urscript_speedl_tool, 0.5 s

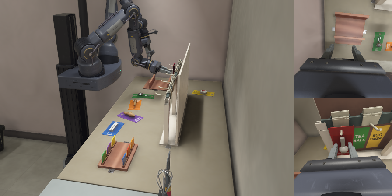R 143 536 1649, 93 30 -20, -21 0 -98, 33. L 16 495 1949, 25 97 -6, -21 0 -98, 59. Base. Camera 717, 0 40 92, 100 0 0

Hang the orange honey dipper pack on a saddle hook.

speedl(in_tool([-0.012, 0.015, -0.073, -0.02, -0.18, 0.32]), a=5) # right
rq_move(178) # right
speedl(in_tool([0.000, 0.000, 0.000, 0.00, 0.00, 0.00]), a=5) # left
rq_move(117) # left
set_base([0.000, 0.000, 0.000])
